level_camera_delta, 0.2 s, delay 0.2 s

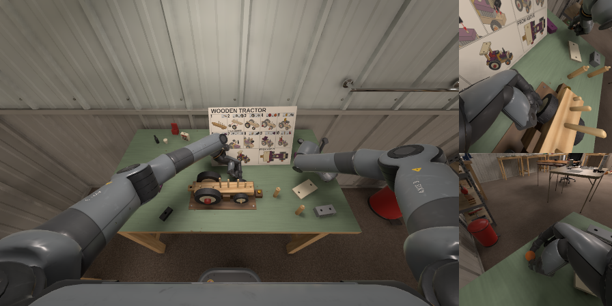R 482 678 440, 43 81 40, 54 13 -83, 4, tips 15 32 123, 25 61 124, 6 44 65, -13 41 58. L 43 667 394, 29 57 -77, -63 -50 -60, 0, tips 23 -44 81, 23 -47 124, 6 -44 75, -13 -40 67. Base. Head 0 50. Camera 1527, 0 77 64, 100 0 0

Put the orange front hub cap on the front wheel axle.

R458453472495522518496t504510498i499491497m500501498r500501499 L500500500t501500499i500500500m500500500r500500500 B500500500 E500500
